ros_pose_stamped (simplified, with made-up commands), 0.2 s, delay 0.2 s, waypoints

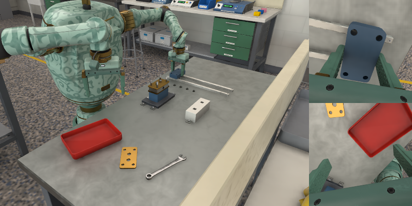R 455 -241 214, 1 0 -100, -67 -75 0, 110. L 338 391 37, -1 0 -100, -100 -5 1, 54. Base. Camera 1075 -732 629, -54 67 -51, 78 63 0
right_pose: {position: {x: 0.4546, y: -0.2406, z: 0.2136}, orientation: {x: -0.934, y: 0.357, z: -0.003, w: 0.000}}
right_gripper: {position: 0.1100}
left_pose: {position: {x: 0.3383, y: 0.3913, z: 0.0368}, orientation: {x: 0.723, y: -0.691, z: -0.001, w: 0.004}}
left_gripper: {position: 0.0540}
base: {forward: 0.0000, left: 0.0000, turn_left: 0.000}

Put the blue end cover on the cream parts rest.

right_pose: {position: {x: 0.4537, y: -0.2401, z: 0.2136}, orientation: {x: -0.935, y: 0.355, z: -0.002, w: 0.003}}
left_pose: {position: {x: 0.3382, y: 0.3912, z: 0.0344}, orientation: {x: 0.723, y: -0.691, z: 0.000, w: 0.003}}
left_gripper: {position: 0.0439}
